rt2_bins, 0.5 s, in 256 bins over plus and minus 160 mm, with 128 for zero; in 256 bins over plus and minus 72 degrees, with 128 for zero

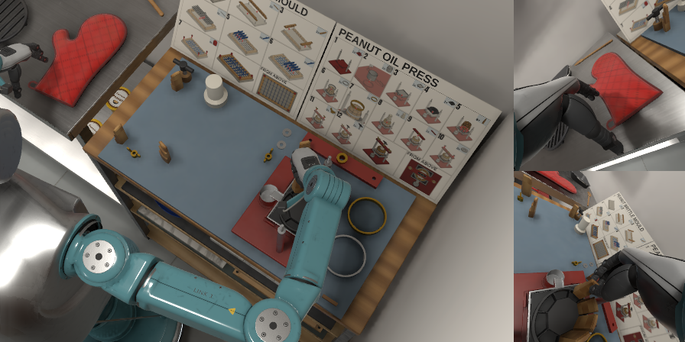R 418 -461 181, 2 1 -100, 82 57 2, 4, tips 15 38 124, 24 57 125, 6 56 126. L 415 281 122, 0 0 -100, -100 0 0, 96, tips 15 12 123, 21 -106 124, 4 -106 125. Base. Camera -57 -578 1387, 34 16 -92, 42 -91 -1

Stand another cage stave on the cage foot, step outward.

0 127 127 126 128 127 131 255 128 128 128 128 128 128 128 128 128 128 128 128 128 128 128 0 128 128 128 128 128 128 128 128 128 128 128 128
